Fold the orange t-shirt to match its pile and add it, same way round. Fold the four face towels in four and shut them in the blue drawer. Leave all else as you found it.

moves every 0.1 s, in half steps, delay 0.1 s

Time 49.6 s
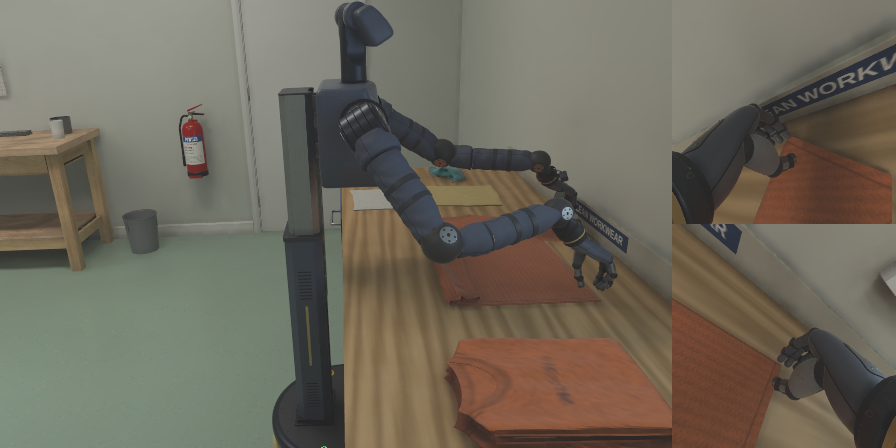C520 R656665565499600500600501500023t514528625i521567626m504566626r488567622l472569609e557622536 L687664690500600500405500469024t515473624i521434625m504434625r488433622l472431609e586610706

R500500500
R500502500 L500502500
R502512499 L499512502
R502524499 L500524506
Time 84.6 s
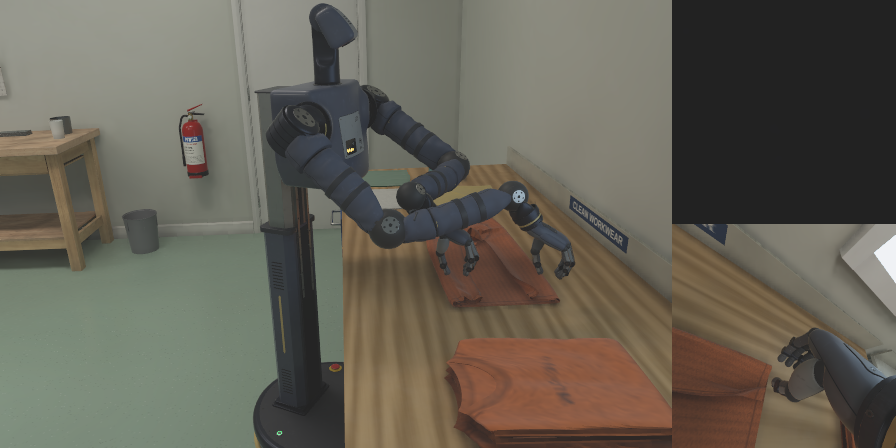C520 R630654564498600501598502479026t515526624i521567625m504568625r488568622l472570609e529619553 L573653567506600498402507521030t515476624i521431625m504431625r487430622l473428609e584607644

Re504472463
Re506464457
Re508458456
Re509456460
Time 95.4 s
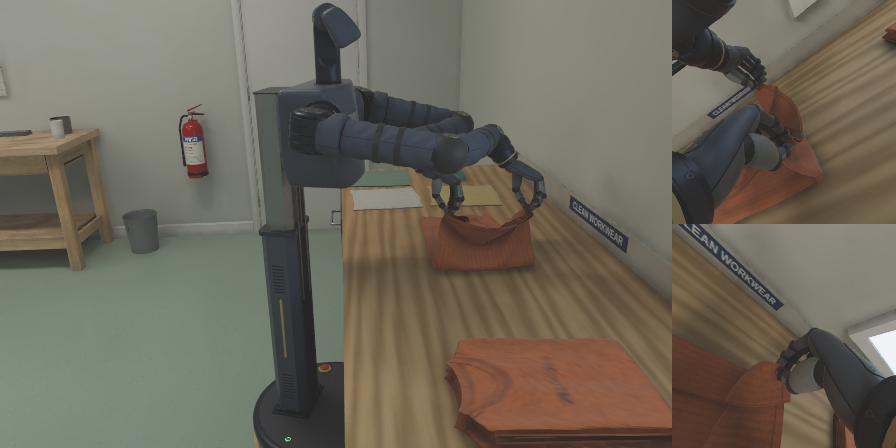C520 R631630619501599486600498493000t517544621i520559625m504559624r488554622l472556609e564576558 L575629615506599485400507507000t516456621i521442625m505444624r488447622l472444610e595584688

R492498454498510501500 L491500471500510500500 B500500523
R492500452499510502500 L491500469500510500500 B500500524
R491500450501510502500 L491498471500510500500 B500500524
R491500450500508500500e487494462 L489498470500510500500 B500500524
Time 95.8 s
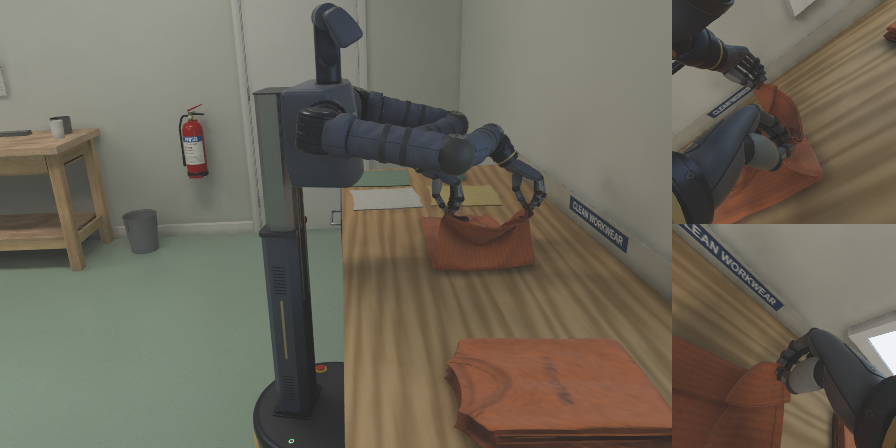C520 R631629619500599486600499492000t517544621i520559625m504559624r488554622l472556609e567577556 L575630615506599486400507507000t516456621i521442625m505444624r488447622l472444610e592585691

R491500450500508500500e487492462 L491500469500510500500 B500500525
R489500451500510500500 L489500470498510501500 B500500525
R491500448500510500500 L489500470498510501500e499494475 B500500525
R491500448500510500500 L490500467500510500500e500492473 B500500524
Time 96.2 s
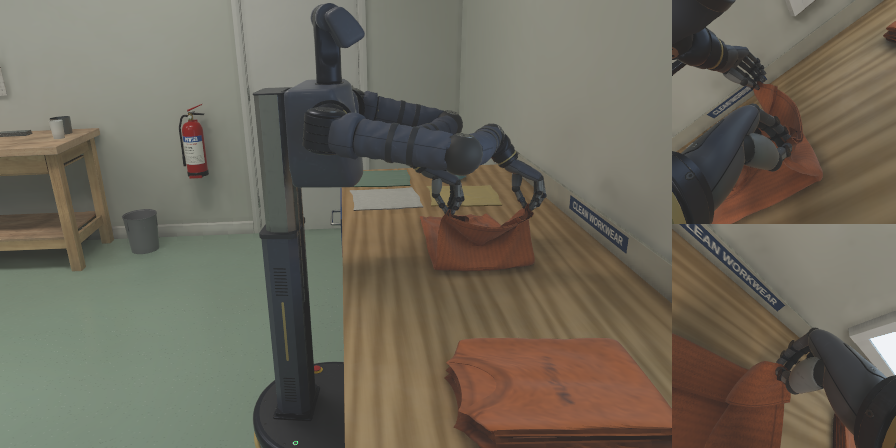C520 R631629619500599486600499493000t517544621i520559625m504559624r488554622l472556609e571576554 L575630615505599486400506507000t516456621i521442625m505444624r488447622l472444610e588584694

R491498448500510500500 L490500467500510500500e500492473 B500500525
R491500448500510500500 L490498467500510500500e499500475 B500500525
R491500450500510500500 L489498470500510500500e499500475 B500500524
R491500450498510501500 L489500470500510500500 B500500523
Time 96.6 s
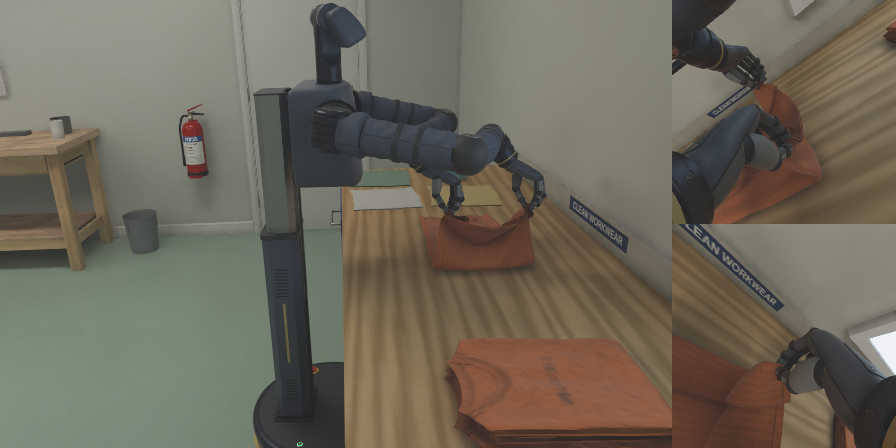C520 R631629619501599487600498493000t517544621i520559625m504559624r488554622l472556609e574576553 L575629615505599486400506507000t516456621i521442625m505444624r488447622l472444610e584583695

R491500448498510501500 L491500469499510498500 B500500524
R489500451500510500500 L491500469500510500500 B500500524
R490500453501510502500 L489500472498510501500 B500500523
R492500452501510502500 L489500472498510501500 B500500522
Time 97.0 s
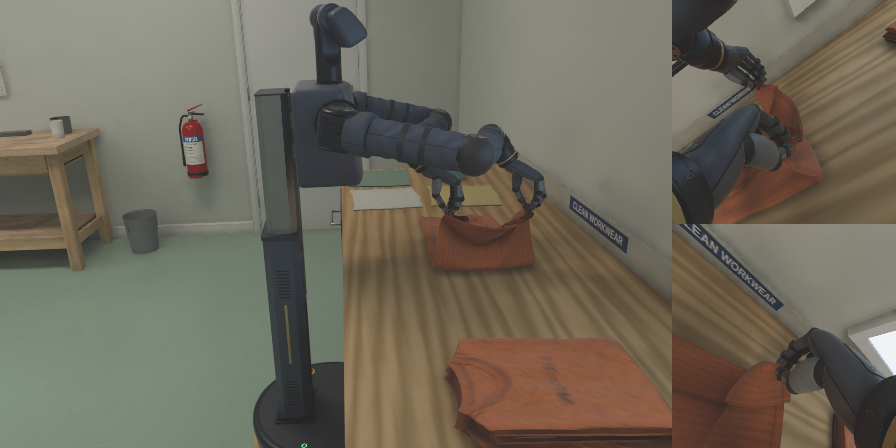C520 R631629619501599486600498493000t517544621i520559625m504559624r488554622l472556609e577576551 L575630615506599486400507507000t516456621i521442625m505444624r488447622l472444610e580583697

R492500452500510500500e483492465 L491500471500508500500 B500500521
R492498454500508500500 L491498469500508500500 B500500521
R491498455500508500500 L489498472500508500500 B500500520
R491500457498508501500 L490500474500508500500 B500500519
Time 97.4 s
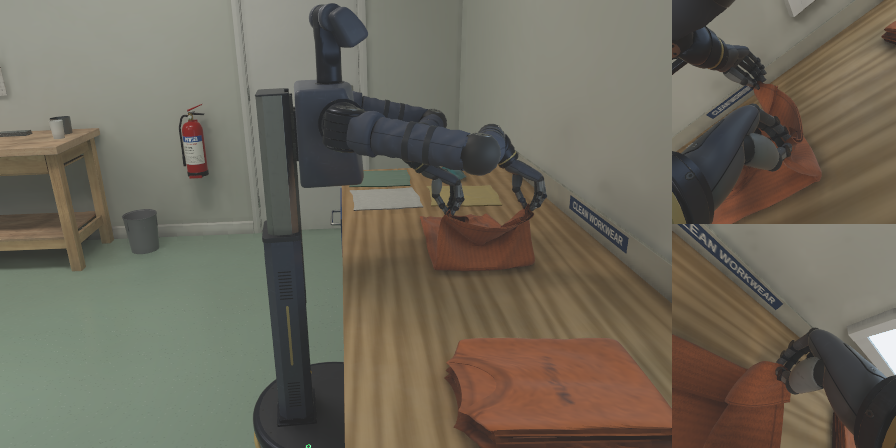C520 R631629618500599487600499492000t517544621i520559625m504559624r488554622l472556609e579575550 L575630614505599486400506507000t516456621i521442625m505444624r488447622l472444610e576583699

R492500459498508501500 L492500475500508500500e501494481 B500500518
R493500462500508500500 L492500475500508500500e501494483 B500500518
R493500462500508500500 L493500477499508498500e501494483 B500500517
R493500462500508500500 L492500480500508500500 B500500516
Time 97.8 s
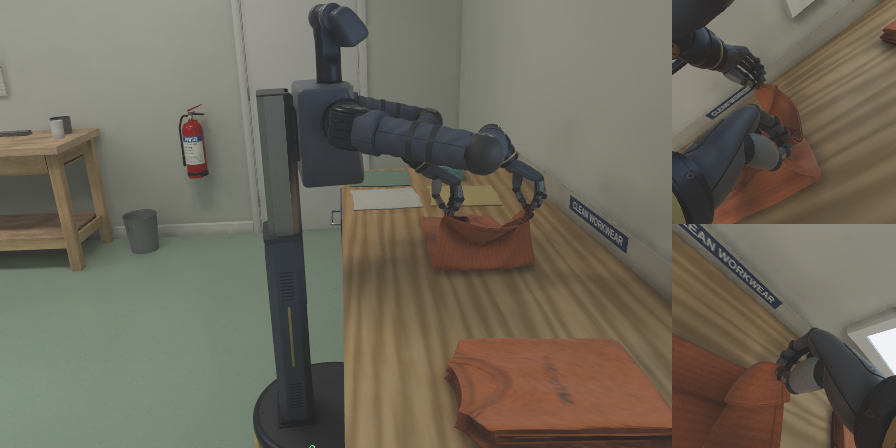C520 R631629617500599486600499492000t517544621i520559625m504559624r488554622l472556609e581575549 L575629614505599486400506508000t516456621i521442625m505444624r488447622l472444610e573583699

R493498464500506500500 L492498480500508500500 B500500515
R495500468500506500500 L492498480498506501500 B500500514
R493500471500506500500 L492500481500506500500 B500500512
R494500473500506500500 L495500483500506500500 B500500511
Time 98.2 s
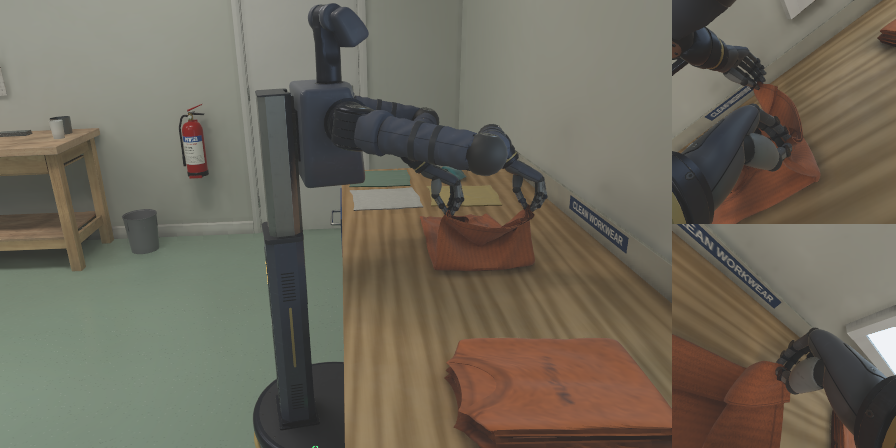C520 R631629616500599486600499491000t517544621i520559625m504559624r488554622l472556609e582575547 L575629613505599485401506509000t516456621i521442625m505444624r488447622l472444610e570582700

R496500472500506500500 L495500485500506500500 B500500510
R495500476500504500500 L493500485 B500500509
R496498480500504500500 L494500487500504500500 B500500508
R497498482500504500500 L497500489 B500500507
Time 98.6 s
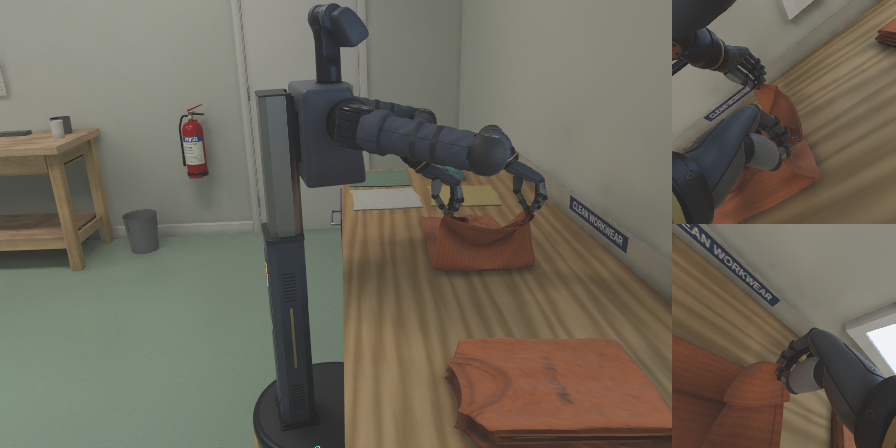C520 R631630615500599486599499490000t517544621i520559625m504559624r488554622l472556609e582575546 L575629612505599486401506509000t516456621i521442625m505444624r488447622l472444610e568583700

R497500484500504500500 L497500490500502500500 B500500505
R496500487 L496500493500504500500 B500500504
R497500489500502500500e496492493 L496498493
R497500490 L498498494
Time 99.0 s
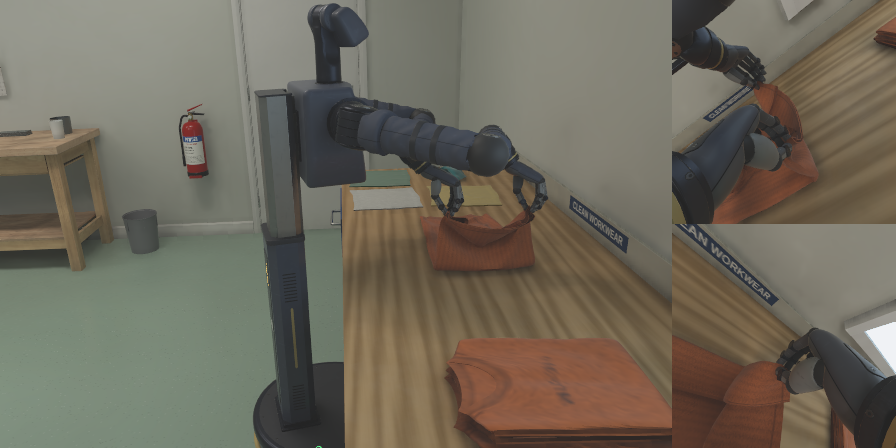C520 R630629614500599487599499489000t517544621i520559625m504559624r488554622l472556609e582575545 L574630612505599486401506510000t516456621i521442625m505444624r488447622l472444610e567583700

R498498492 L499500496
L499500498500502500500
R499500498500502500500 L499500498
hold
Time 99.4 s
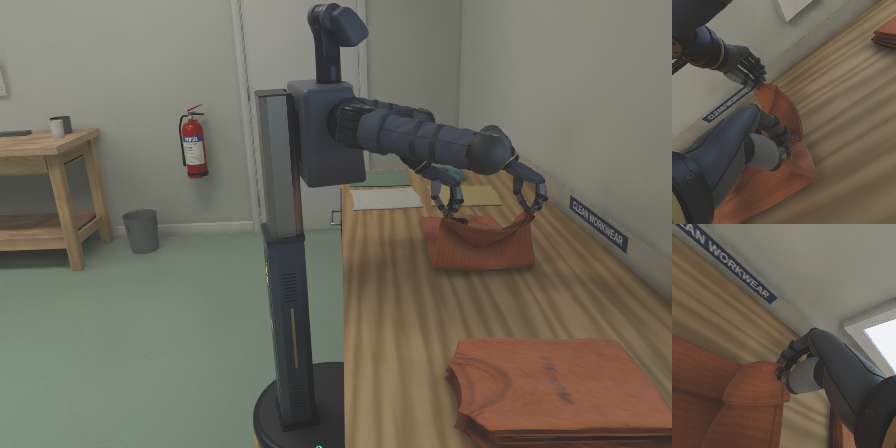C520 R630629612500599487599499489000t517544621i520559625m504559624r488554622l472556609e582574544 L574630611505599486401506511000t516456621i521442625m505444624r488447622l472444610e567583699

hold
hold
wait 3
R501498502 L501498502
R500490506 L500490506e499508511
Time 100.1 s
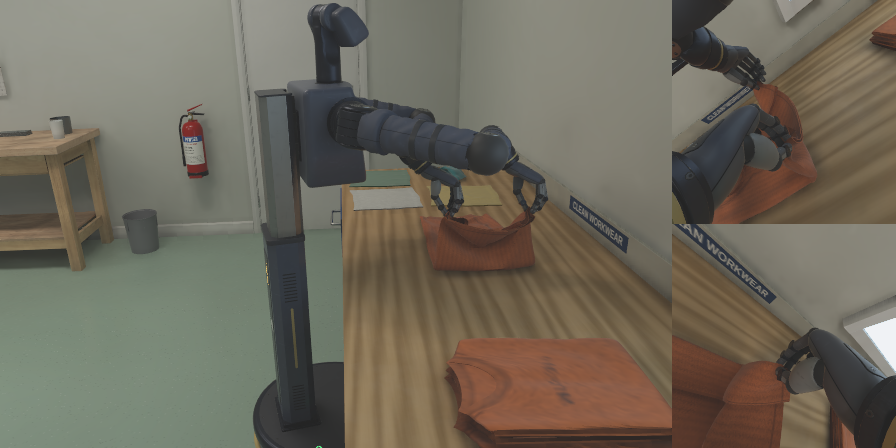C520 R630629612500599487599499488000t517544621i520559625m504559624r488554622l472556609e582574544 L574630611505599486401506512000t516456621i521442625m505444624r488447622l472444610e567583699

R500478515496498501500 L500478515498498501500e499508517
R500464527494496500500 L500464527494498500500
R501452537492496500500 L501452537492496500500
R500444548490496501500 L501444546490496501500
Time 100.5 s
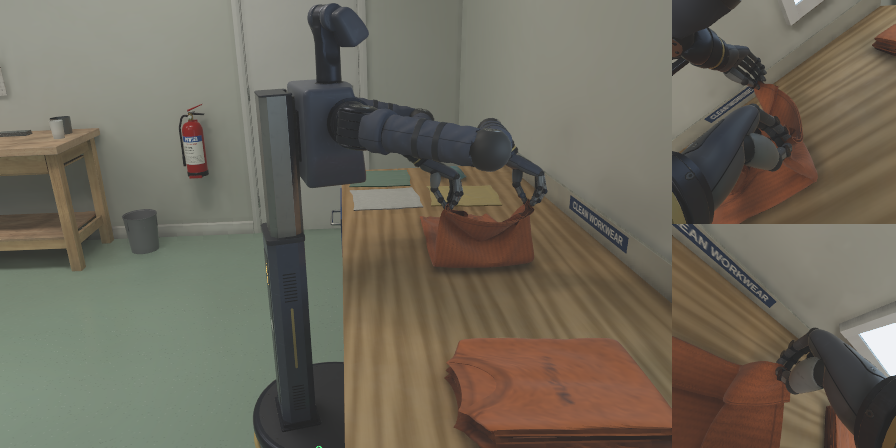C520 R630624616500599484599498490000t517544621i520559625m504559624r488554622l472556609e584572547 L574624614505598483401507510000t516456621i521442625m505444624r488447622l472444610e567583703

R499444552490496501500 L500444550490496501500
R502450554490496501500 L501450552490494503500
R502456554488494502500 L499458552490494503500
R501462552488494502500e523472562 L501464552490496501500e488490564
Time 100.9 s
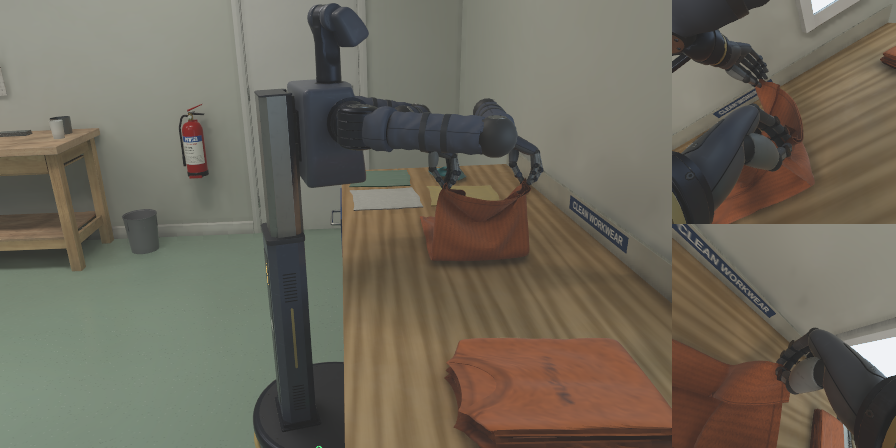C520 R630612627500597476600498493000t517544621i520559625m504559624r488554622l472556609e590567559 L574612625505597475400506505000t516456621i521442625m505444624r488447622l472444610e567581714

R500468554490496501500e520472561 L501470552490496501500e485488561
R500476554490496501500e518480566 L500476554490494501500
R500482554490494501500e513472565 L500482554490494501500
R500488554490494501500e509462566 L502488554489494503500
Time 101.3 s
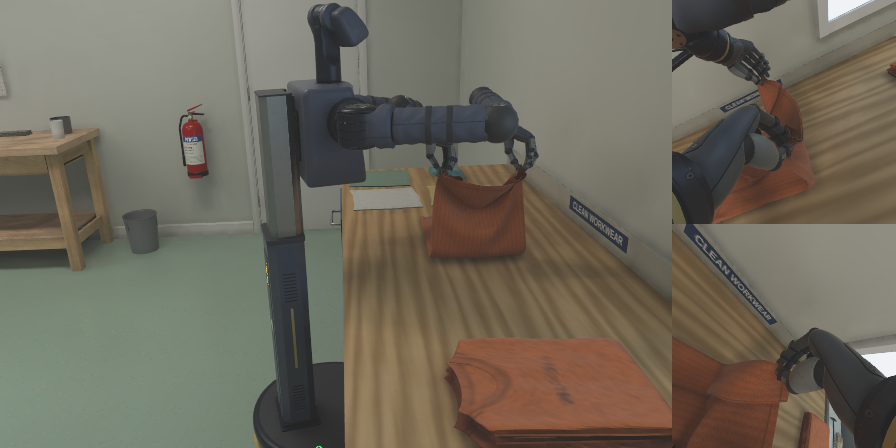C520 R630606638500595468600499497000t517544621i520559625m504559624r488554622l472556609e595562573 L574606637505595468400506501000t516456621i521442625m505444624r488447622l472444610e563579728

R500492554490494501500e506464563 L500494554489496503500
R500498556490494501500e504468568 L500500554490496501500
R500508556490496503500e502480568 L500508554490494503500e452532563
R500516556489496503500 L500516554489494503500e442540563
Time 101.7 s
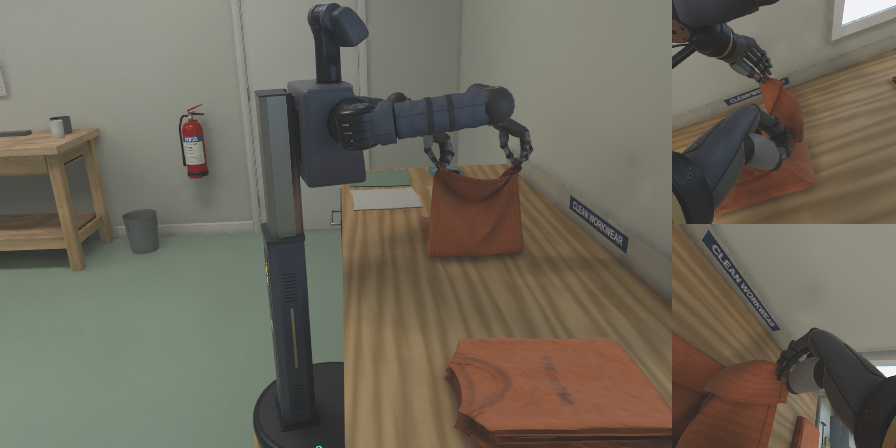C520 R630605650500592460600500501000t517544621i520560625m504559624r488554622l472556609e596555587 L574605648505592460400504497000t516456621i521442625m505444623r488447622l472444610e555582743

R502522556488494502500 L502522556489496503500
R500530556490494501500 L501530558490496503500
R500536556490494503500 L500534556490494501500
R499538552490496503500 L499538552490494501500
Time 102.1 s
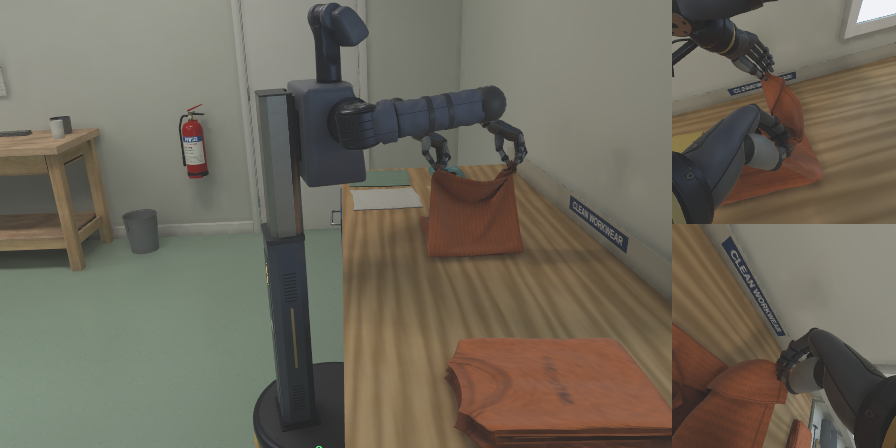C520 R631610662500588453600503504000t517544621i520560625m504559624r488554622l472556609e596556602 L575610660505588453400502493000t516456621i521442625m505444623r488447622l472444610e541589757

R499538546492496500500 L499538546490496503500
R500530534494496500500 L500530534492498502500
R500520521 L500520521
R500508508 L500510508
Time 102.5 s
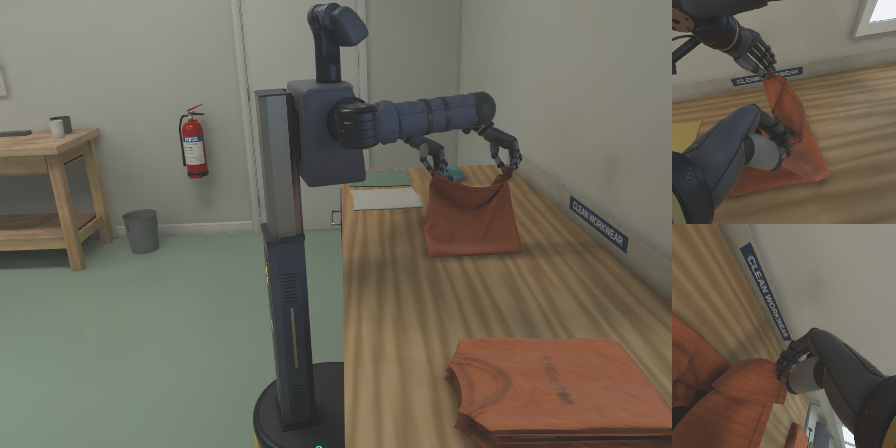C520 R630618671500585447600504507000t517544621i520560625m504559624r488554622l472556609e593561615 L574618669505585448400500490000t516456621i521442625m505444623r488447622l472444610e525592768

hold
L499500498
R500500500
hold
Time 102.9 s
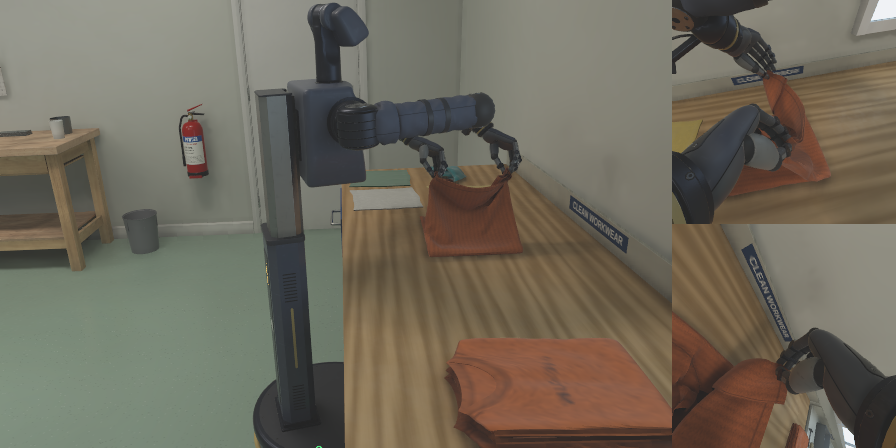C520 R631618672500585447600504507000t517544621i520560625m504559624r488554622l472556609e593562617 L575618670505585448400500490000t516456621i521442625m505444623r488447622l472444610e523593769

hold
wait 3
R499500498
R499500498498500501500 B500500501
R501500498 L501500498 B500500502
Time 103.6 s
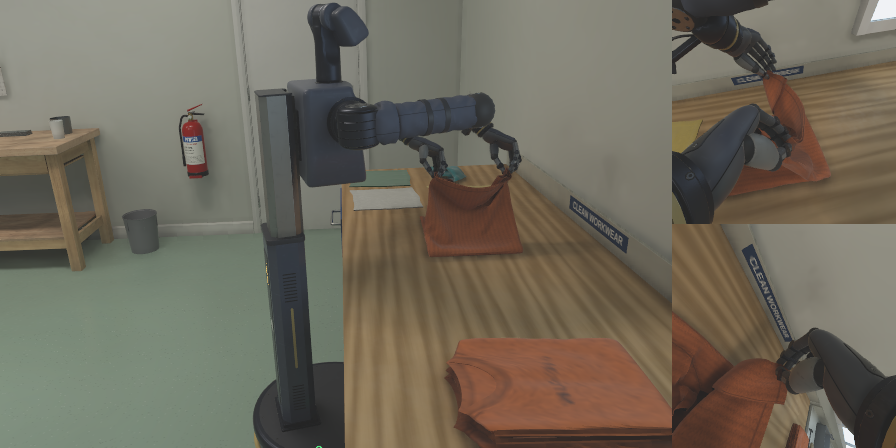C520 R631618672500585447600504507000t517544621i520560625m504559624r488554622l472556609e593562617 L574618670505585448400500490000t516456621i521442625m505444623r488447622l472444610e523593769

R501500498 B500500503
R501500496 L501500498 B500500505
R500500494 L501500496 B500500506
R500498492500502500500 L501500496498502501500 B500500507
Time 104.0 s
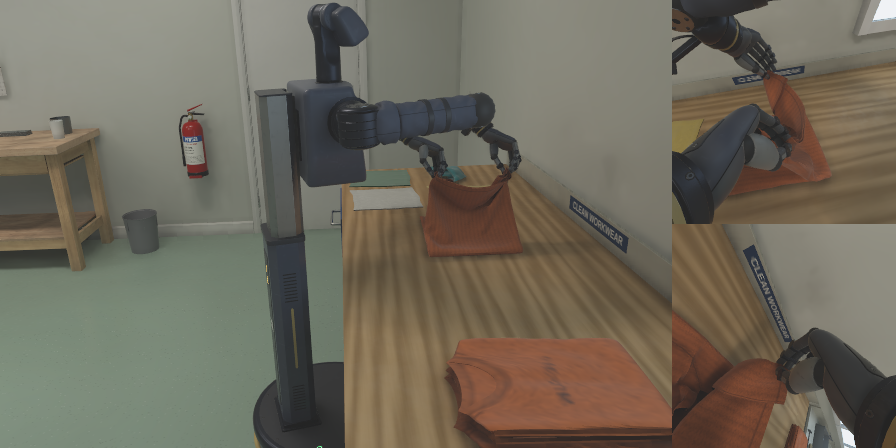C520 R631618673500585447600505508000t517544621i520560625m504559624r488554622l472556609e593562617 L575618670506585448401500489000t516456621i521442625m505444623r488447622l472444610e523593769

R503498489 L500500494 B500500508
R502498487500504500500 L502500491500502500500 B500500510
R504500484 L503500489500504500500 B500500511
R505500482500504500500 L505498488500504500500 B500500511
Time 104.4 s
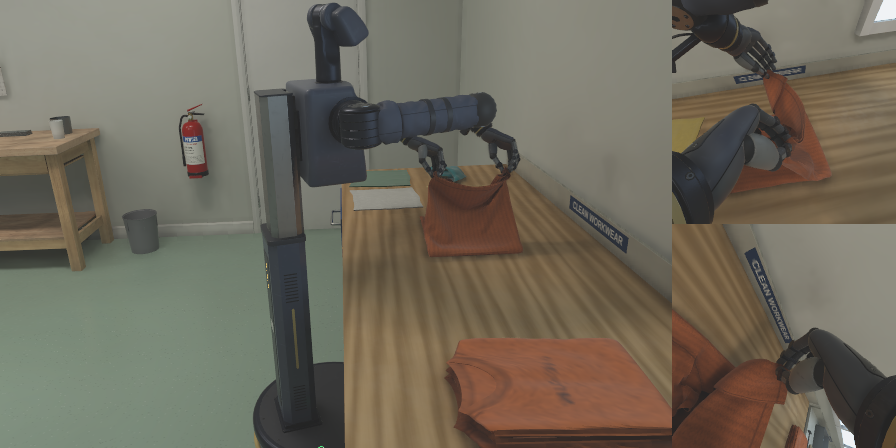C520 R630618674501585447600504508000t517544621i520560625m504559624r488554622l472556609e594562618 L574618671506585447401500488000t516456621i521442625m505444623r488447622l472444610e521593769

R504500478500504500500 L504498486500504500500 B500500512
R503500476500504500500 L504500486500504500500 B500500513
R507500475500506500500e504490480 L504500486500506500500 B500500515
R506500473500506500500e506494477 L506498484500506500500 B500500516
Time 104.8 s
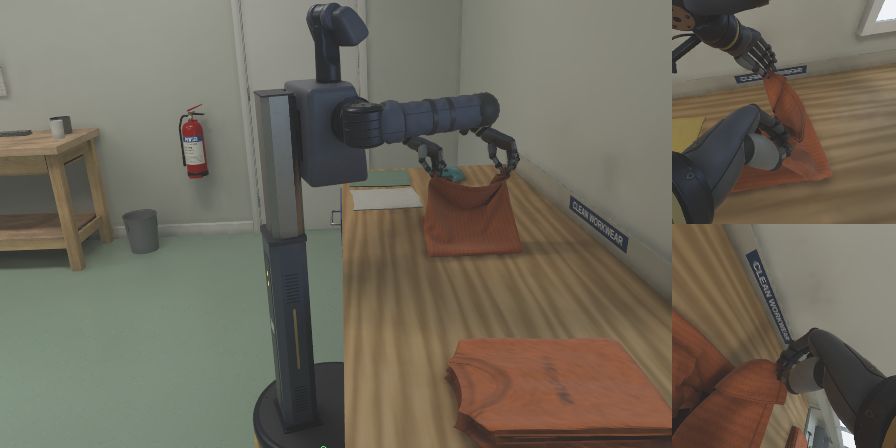C520 R630618675501585447599504509000t517544621i520560625m504559624r488554622l472556609e596562619 L574618671506585447401499488000t516456621i521442625m505444623r488447622l472444610e518594768

R506498471500506500500e506494473 L507498481500506500500 B500500517
R505500469500506500500e507500475 L506500479500506500500 B500500517
R509498466500506500500e508500470 L506500477500506500500 B500500518
R508498464500506500500e508498470 L508500479500506500500 B500500519
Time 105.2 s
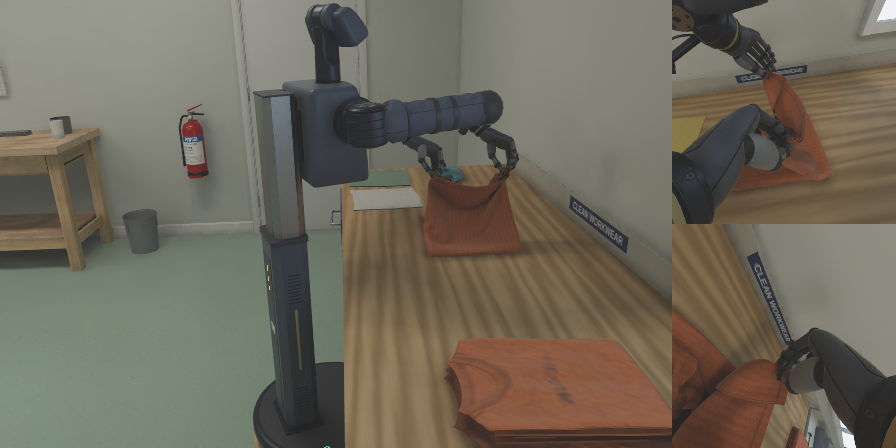C520 R630618676502585447599504510000t517544621i520560625m504559624r488554622l472556609e599561620 L574618672506585448401499488000t516456621i521442625m505444623r488447622l472444610e516595768

R507500462500508500500e508496470 L508500479499508498500e520496490 B500500520
R507500462500508500500 L506500477500508500500 B500500520
R509498462500508500500 L508498477500508500500 B500500521
R511500459498508501500 L508500472500508500500 B500500522
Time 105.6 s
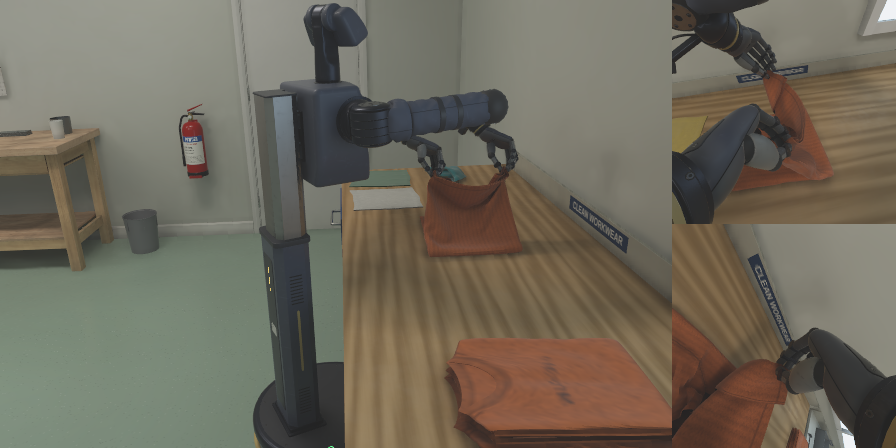C520 R630618677502585447599504510000t517544621i520560625m504559624r488554622l472556609e602560620 L574618673506585448401499487000t516456621i521442625m505444623r488447622l472444610e513594767

R510500457498508501500 L508500472500508500500 B500500523
R510500455500508500500 L509500474500508500500 B500500523
R509500453500510500500 L508498472500508500500 B500500523
R511500453500510500500 L510498470500508500500 B500500523
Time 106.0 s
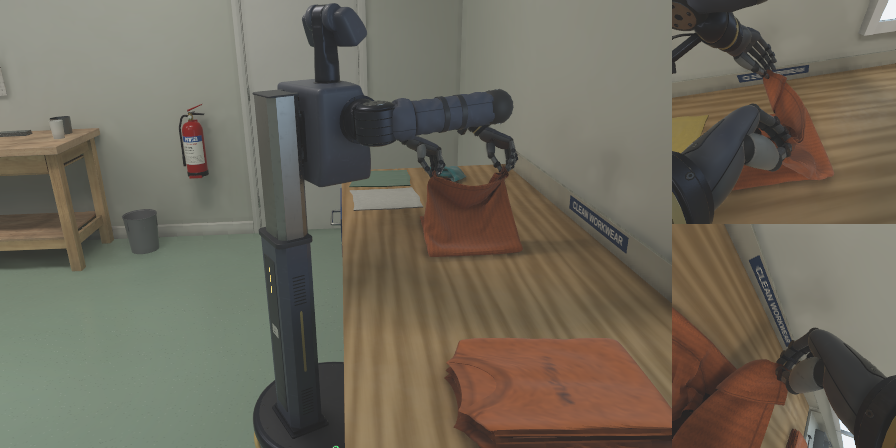C520 R629618677502585447599504511000t517544621i520560625m504559624r488554622l472556609e606560621 L573618673507585448401499486000t516456621i521442625m505444623r488447622l472444610e510595766

R511500453500510500500 L510500470499510498500 B500500524
R511500453500510500500e507496462 L510500470499510498500 B500500525
R511500453500508500500e507490460 L510500472500510500500 B500500525
R510498451500510500500 L510498470500510500500 B500500525
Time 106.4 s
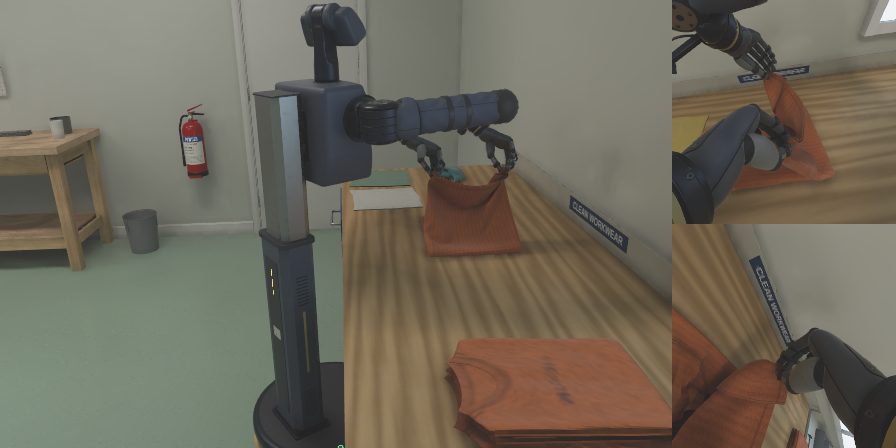C520 R629618678502585447599504511000t517544621i520560625m504559624r488554622l472556609e609560621 L573618673507585448401500486000t516456621i521442625m505444623r488447622l472444610e506596764

R512498448498510501500 L510500470500510500500 B500500525
R512498448498510501500 L511500467500510500500 B500500525
R512500448500510500500 L511500467500510500500 B500500524
R512500450500510500500 L509498468500510500500 B500500524
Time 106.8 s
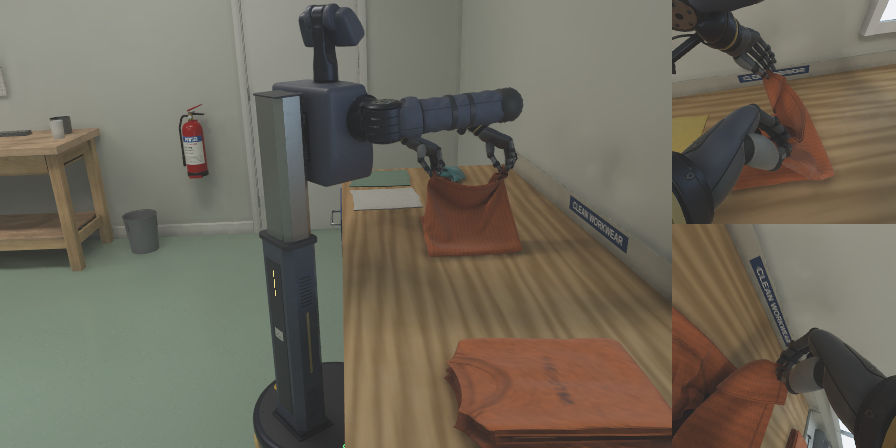C520 R629618678502585447599504511000t517544621i520560625m504559624r488554622l472556609e613560622 L573618673507585448401500486000t516456621i521442625m505444623r488447622l472444610e503596762

R512500450500510500500 L510498470500508500500e527492486 B500500525
R512500450500510500500 L510500470500508500500 B500500525
R510498451500510500500 L510500470500510500500 B500500524
R510498451498510501500 L510500470500510500500 B500500523
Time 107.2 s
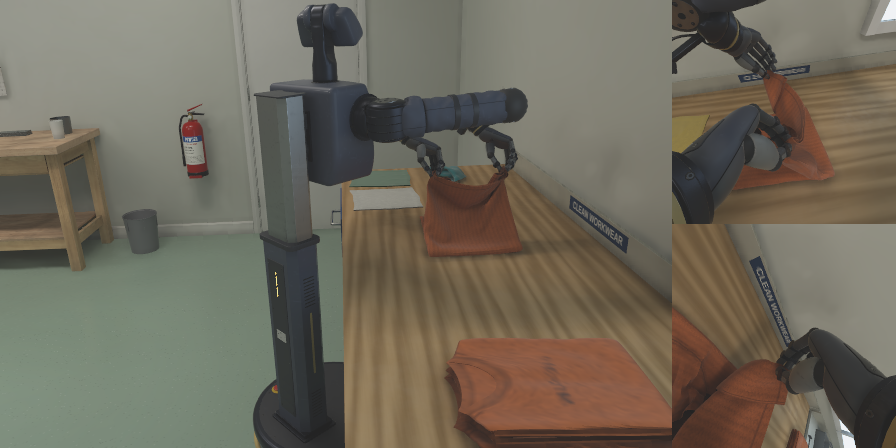C520 R629618678502585447599504511000t517544621i520560625m504559624r488554622l472556609e616560622 L573618673507585448401500486000t516456621i521442625m505444623r488447622l472444610e500595760

R512500450498510501500 L510500470500510500500 B500500523
R512500450500510500500 L510500470500510500500 B500500523
R511500453500510500500e503494455 L510498470499508498500 B500500523
R510498455500508500500 L510498472499508498500 B500500522
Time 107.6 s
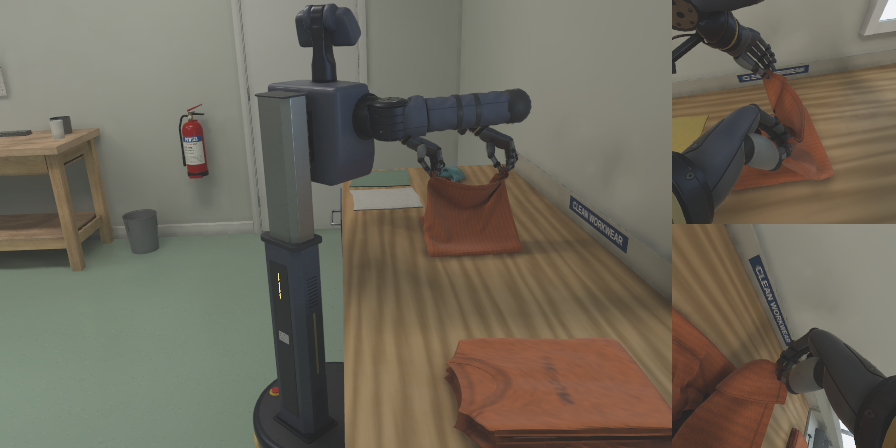C520 R629618677502585447599504510000t517544621i520560625m504559624r488554622l472556609e618561622 L573618673507585448401500486000t516456621i521442625m505444623r488447622l472444610e497595758

R510498455500508500500 L508500472500510500500 B500500521
R510500455500508500500 L508500472500510500500 B500500521
R510500455500508500500 L509500474500508500500 B500500520
R510500457498510501500 L509500474500508500500 B500500519
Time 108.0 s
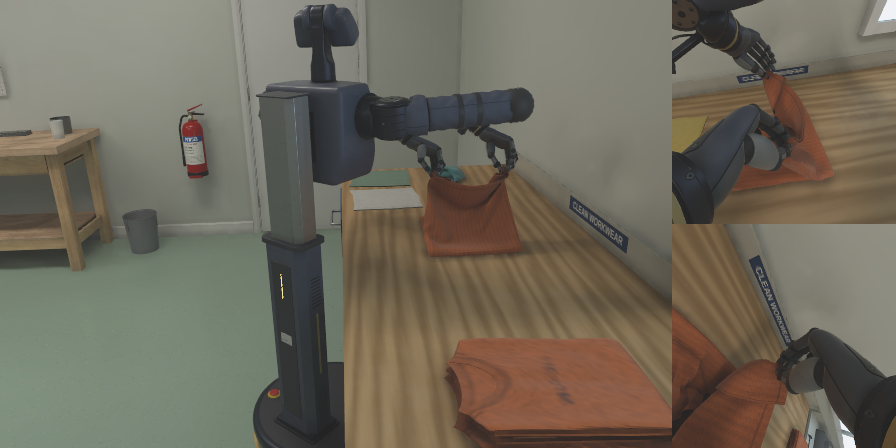C520 R629618677502585447599504511000t517544621i520560625m504559624r488554622l472556609e620560622 L573618673507585448401500487000t516456621i521442625m505444623r488447622l472444610e494595756

R509500460498510501500 L509498474500508500500 B500500518
R507500462500508500500 L508498477500506500500 B500500517
R507500462500506500500 L508500477500506500500 B500500516
R508498464500506500500 L506500477500508500500 B500500516
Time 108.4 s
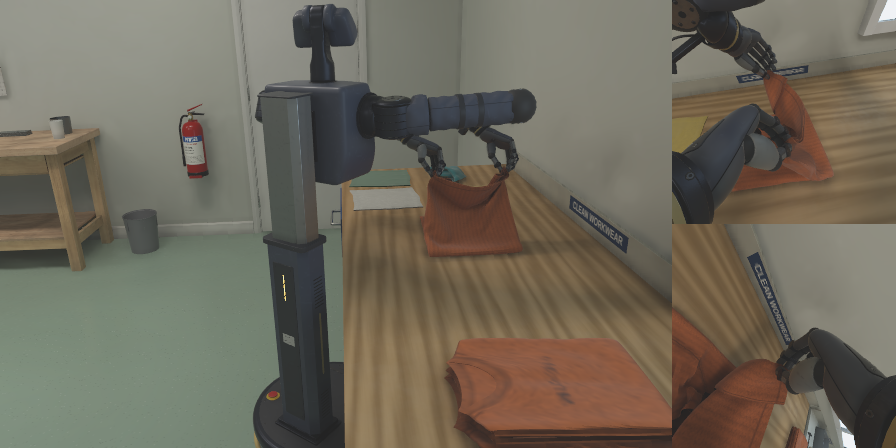C520 R630618676501585447599504510000t517544621i520560625m504559624r488554622l472556609e621561622 L574618672507585448401500487000t516456621i521442625m505444623r488447622l472444610e493594753

R509498466500506500500 L506500479500508500500e515492493 B500500515
R507500469500506500500 L507498481500506500500 B500500514
R506500471500506500500 L505500482500506500500 B500500512
R506500471500506500500 L505500482 B500500511
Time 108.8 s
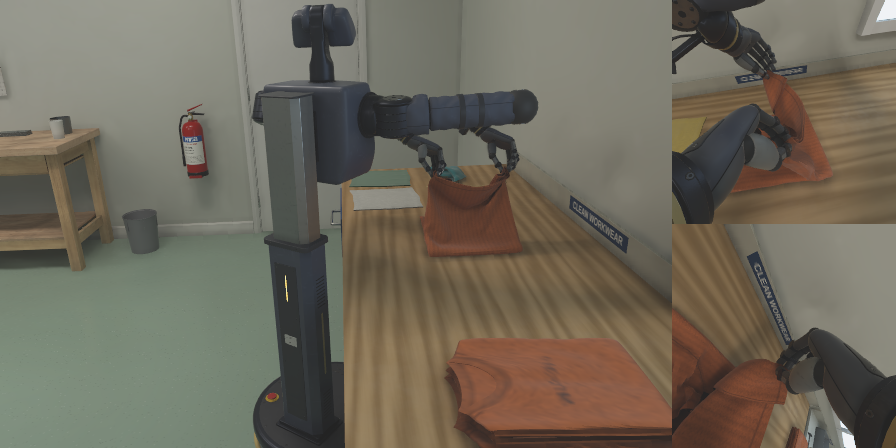C520 R630618675501585447599504510000t517544621i520560625m504559624r488554622l472556609e622561621 L574618672506585448401500488000t516456621i521442625m505444623r488447622l472444610e491593752

R506498473500506500500 L506500484500504500500 B500500510
R505498475500504500500 L504500486500504500500 B500500510
R504500480500504500500 L502498487499504498500 B500500508
R503500482500504500500 L503498489499504498500 B500500507
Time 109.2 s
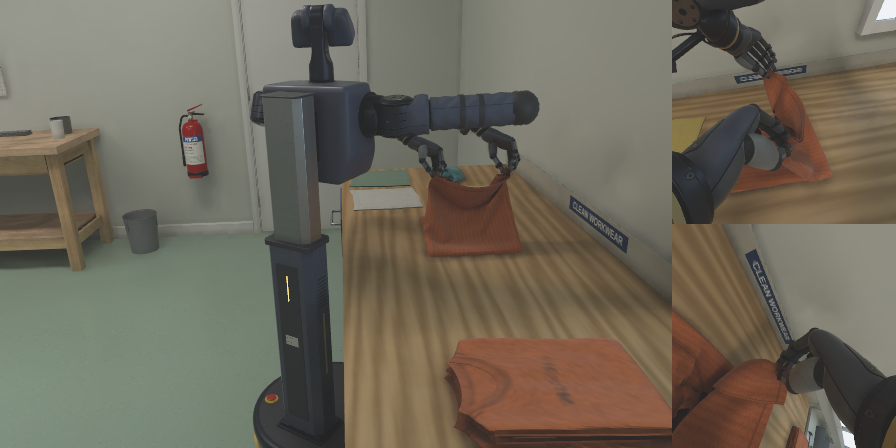C520 R630618674501585447599504509000t517544621i520560625m504559624r488554622l472556609e623562620 L574618671506585448401500488000t516456621i521442625m505444623r488447622l472444610e490593750

R501500483498504501500 L503500491500504500500 B500500506
R502500485 L503500491 B500500505
R503500489500502500500e499494490 L502500493500502500500
R503500491 L502500493 B500500502
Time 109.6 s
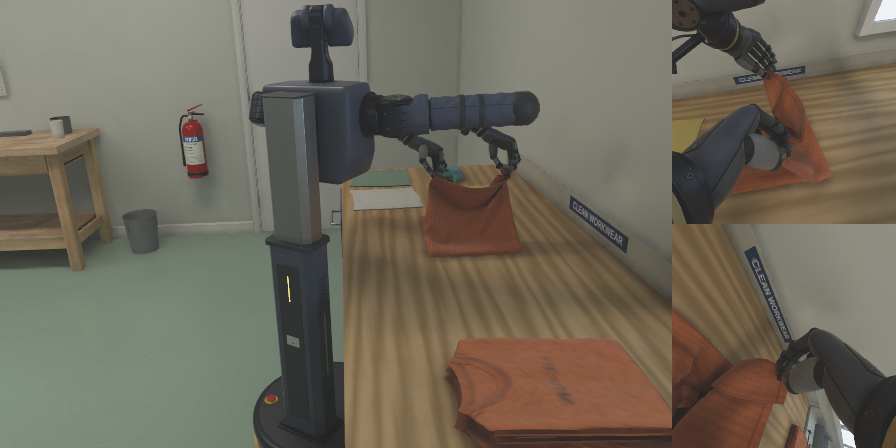C520 R630618673500585447600505508000t517544621i520560625m504559624r488554622l472556609e623562619 L574618670506585448401500489000t516456621i521442625m505444623r488447622l472444610e490593749

R502498491500502500500 L500500494500502500500
R500500494 L499500496
R501500496 L501498498500502500500
R499500498
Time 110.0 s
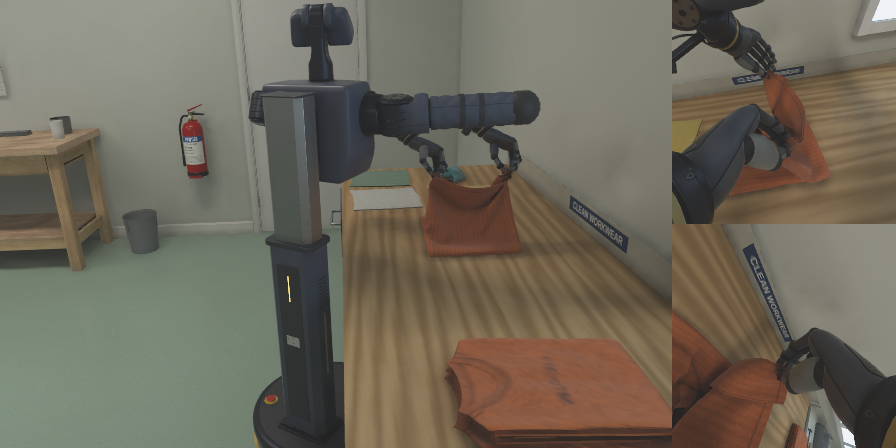C520 R631618672500585447600505507000t517544621i520560625m504559624r488554622l472556609e623561618 L574618670505585448401500490000t516456621i521442625m505444623r488447622l472444610e490593748

L500500500
R499498498
L498500501
hold
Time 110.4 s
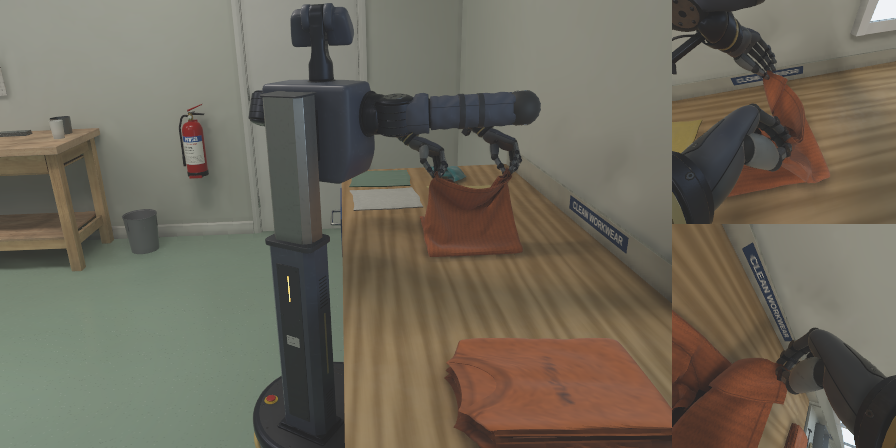C520 R631618672500585447600505507000t517544621i520560625m504559624r488554622l472556609e623561618 L575618669505585448400500490000t516456621i521442625m505444623r488447622l472444610e491593748

hold
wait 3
R502504506498500501500 L497502505498500501500
R504508513496498501500 L495508512496498501500
R505514524492496502500 L490514524490496503500
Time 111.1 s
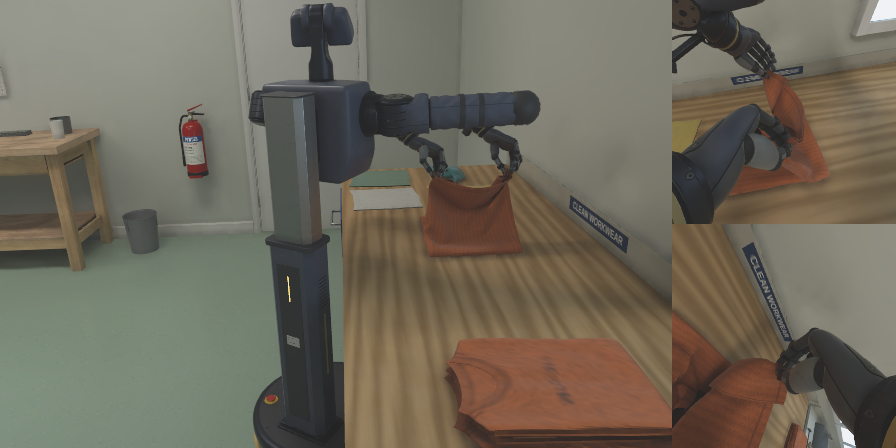C520 R631619672500584446600505507000t517544621i520560625m504559624r488554622l472556609e623561618 L574619670505585447400499490000t516456621i521442625m505444623r488447622l472444610e490593749

R508520533489494503500e502494548 L487518533487496504500
R508526539487494504500e501486558 L489524541487494504500
R507526544486496502500e498490570 L490528543487494504500
R506530542486496502500e495492573 L492530542486496502500
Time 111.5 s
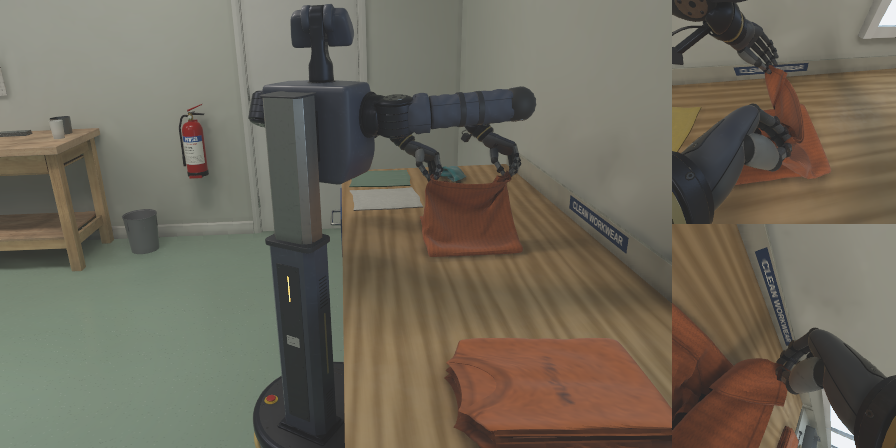C520 R633623679500579439599508510000t517544621i520560625m504559624r488554622l472556609e623560628 L572623677505580440401496486000t516456621i521442625m505444623r488447622l472444610e483597751

R506532540488496502500e492496565 L496532543486498502500
R504532541488498502500 L496532543486498502500
R504532541488498502500 L498534540486498502500
R503532537488498502500 L498532536488498502500
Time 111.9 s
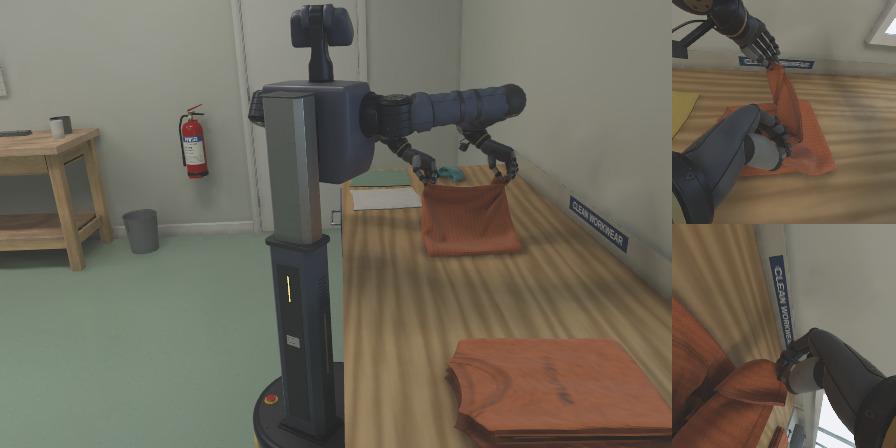C520 R634630688500572431599511511000t517544621i520560625m504559624r488554622l472556609e621560643 L571630686505573432401493485000t516456621i521442625m505444623r488447622l472444610e474602754

R501528531490498501500 L497528532490498501500
R500520521494498500500 L499522523494498500500
R500512513 L500514515496500501500m500502500
R500506506498500501500 L499506504498500501500
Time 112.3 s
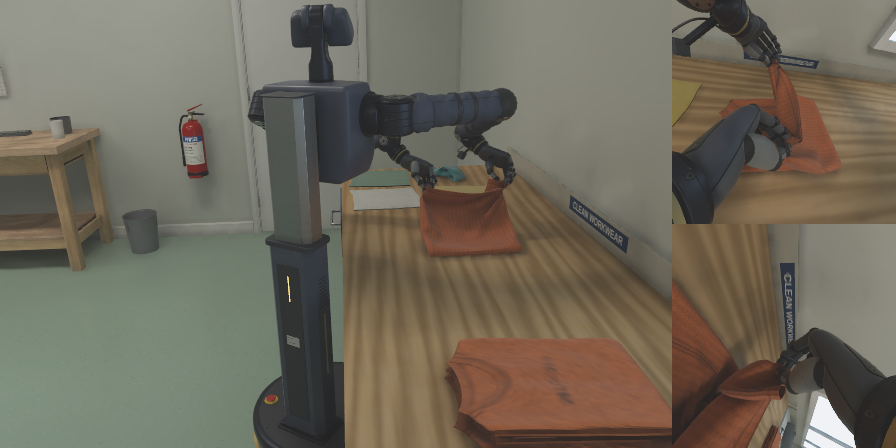C520 R634635694500567426599512511000t517544621i520560625m504559624r488554622l472556609e619564654 L571636692505568427402491485000t516456621i521442625m505444623r488447622l472444610e469605753

L500502500
Lt501490496m500502499
Li499510497l500501500
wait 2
Lt501489496m500502499
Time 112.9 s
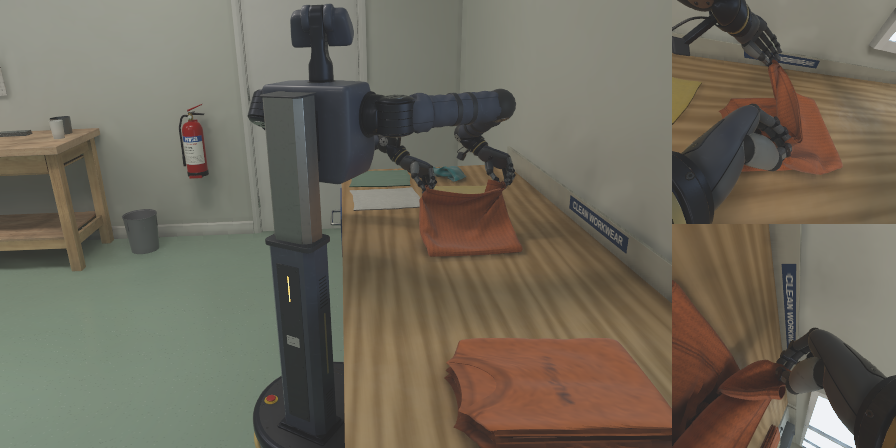C520 R634636694500567425599513511000t517544621i520560625m504559624r488554622l472556609e618565655 L571636692505568426402491485000t516456621i521443625m504444624r488447622l472445609e469606753

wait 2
Lm500503499r500501500
Lt502489495i500511496l501501500
R501502502 L499500502
R500506506 L500506506498500501500
R500512513498498501500 L500512515497500503500
R499520523497498503500 L499520523497498503500t501489496
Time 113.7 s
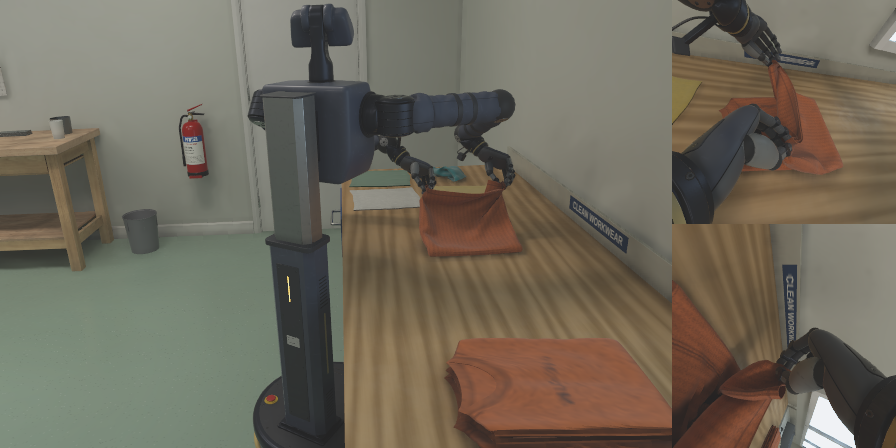C520 R634637695500567425598513511000t517544621i520560625m504559624r488554622l472556609e618565656 L571637693505567426402490485000t516456621i522442625m504446623r488447622l473446609e469606753

R500528534495498504500 L499528532494496502500
R501536537493496504500 L498536536492496502500
R501538537493496504500 L499540538493498504500t501488495m500501500r500501500l500501500e490510495
R501540537495496504500 L499542538493498504500
